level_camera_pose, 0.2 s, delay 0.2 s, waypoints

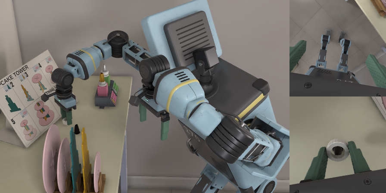R -339 1014 1505, -1 100 -1, -62 0 79, 38. L 31 751 1077, 0 100 0, -54 0 84, 110. Base. Camera 1096, 0 51 86, 100 0 0
R415753626499600499438500579038 L508688519500600500446500584110 B500500500

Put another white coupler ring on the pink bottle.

R423745642500600500408500538035
